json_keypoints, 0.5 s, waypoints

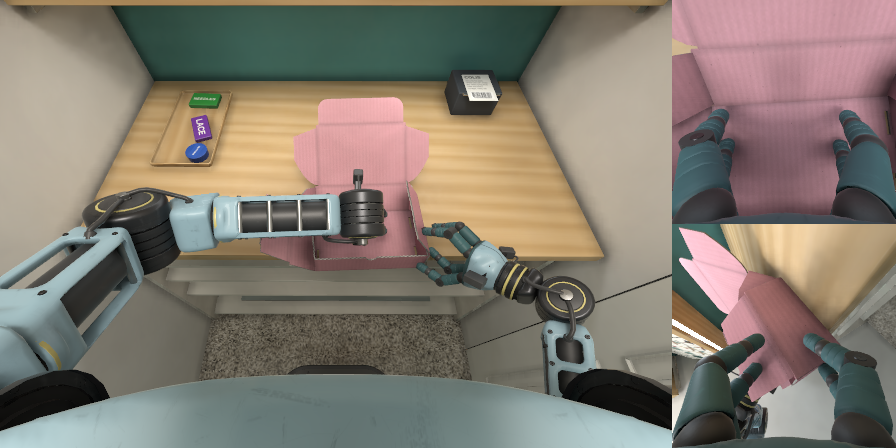R 376 -190 66, 63 68 -37, -50 0 -86, 40, tips 19 -28 131, 19 28 131, -19 48 131, -19 -33 132. L 453 -43 24, 47 -1 -88, -3 -100 0, 112, tips 19 66 131, 19 -65 131, -19 -66 131, -19 66 131. Base. Head 0 60. Camera 117 -2 586, 51 0 -86, 0 -100 0
{"right": {"points": [299.8, -271.3, 110.5, 390.9, -189.8, 92.0, 360.8, -189.6, 40.6], "thumb": [18.7, -27.7, 131.4], "index": [18.6, 28.1, 131.3], "middle": [-18.6, 47.7, 130.6], "ring": [-18.6, -33.3, 131.8]}, "left": {"points": [396.2, -41.1, 129.4, 450.6, -108.5, 23.5, 454.9, 23.1, 23.7], "thumb": [18.5, 65.7, 131.0], "index": [18.6, -65.5, 131.2], "middle": [-18.6, -65.6, 131.3], "ring": [-18.6, 65.6, 130.8]}, "base": [0.0, 0.0, 0.000], "head": [-0.001, 1.040]}

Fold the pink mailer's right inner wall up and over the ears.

{"right": {"points": [305.5, -247.9, 128.0, 382.4, -166.0, 79.7, 361.0, -182.8, 40.6], "thumb": [18.7, -23.0, 129.5], "index": [18.6, 20.7, 129.3], "middle": [-18.6, 36.9, 131.6], "ring": [-18.6, -22.2, 129.7]}, "left": {"points": [396.3, -39.9, 122.6, 450.5, -107.5, 16.6, 455.2, 24.1, 16.9], "thumb": [18.5, 65.3, 131.6], "index": [18.6, -66.4, 131.6], "middle": [-18.6, -63.3, 131.5], "ring": [-18.6, 66.6, 131.0]}}
